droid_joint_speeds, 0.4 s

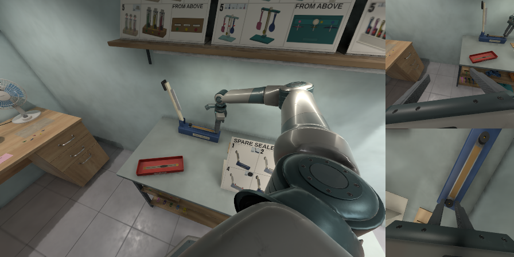R joints 81 70 -103 84 89 -69 143, 558 -579 99, 0 0 -100, 79 -61 -1, 32. L joints 5 62 18 125 -91 74 -6, 535 384 343, 57 -52 -64, -62 -78 9, 128. Torso joints 802. Base. Head -36 43. Camera 121 -49 732, 59 -43 -68, -59 -81 0

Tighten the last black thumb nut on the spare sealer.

[0.03, -0.01, -0.05, 0.00, 0.00, 0.01, -1.74, 0.75, 0.00, 0.00, 0.00, 0.00, 0.00, 0.00, 0.00, 0.00, -0.001, 0.000, 0.000, 0.000, 0.00, 0.00]
